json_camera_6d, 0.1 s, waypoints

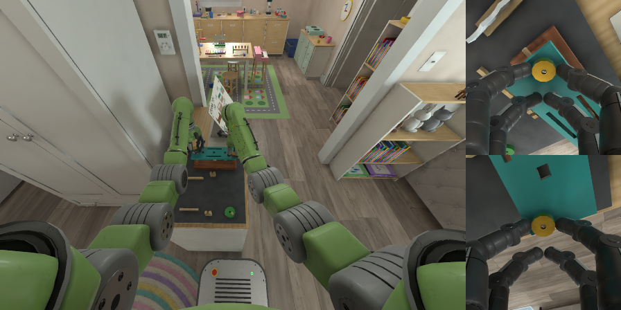R 19 -5 810, 7 64 77, 36 -73 58, 24, tips 18 -19 147, 18 20 147, -18 8 146, -18 -8 146. L -193 -31 833, 6 65 75, 66 -60 46, 24, tips 19 20 146, 18 -20 146, -18 -8 146, -18 8 146. Base. Camera 756, -1 -62 -79
{"right": {"position": [0.019, -0.005, 0.810], "rotation": [-0.931, -0.231, 0.283, 0.358, -0.733, 0.578], "gripper": 0.024, "thumb": [0.018, -0.019, 0.147], "index": [0.018, 0.020, 0.147], "middle": [-0.018, 0.008, 0.146], "ring": [-0.018, -0.008, 0.146]}, "left": {"position": [-0.193, -0.031, 0.833], "rotation": [-0.753, -0.466, 0.464, 0.655, -0.596, 0.464], "gripper": 0.024, "thumb": [0.019, 0.020, 0.146], "index": [0.018, -0.020, 0.146], "middle": [-0.018, -0.008, 0.146], "ring": [-0.018, 0.008, 0.146]}, "base": [0.000, 0.000, 0.000]}

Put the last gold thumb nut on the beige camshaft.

{"right": {"position": [0.020, -0.004, 0.810], "rotation": [-0.934, -0.228, 0.276, 0.351, -0.735, 0.580], "gripper": 0.039, "thumb": [0.018, -0.027, 0.147], "index": [0.018, 0.028, 0.147], "middle": [-0.018, 0.024, 0.147], "ring": [-0.018, -0.024, 0.147]}, "left": {"position": [-0.193, -0.031, 0.833], "rotation": [-0.756, -0.465, 0.460, 0.652, -0.598, 0.467], "gripper": 0.039, "thumb": [0.019, 0.028, 0.146], "index": [0.018, -0.027, 0.146], "middle": [-0.018, -0.024, 0.146], "ring": [-0.018, 0.024, 0.146]}, "base": [0.001, 0.000, -0.001]}
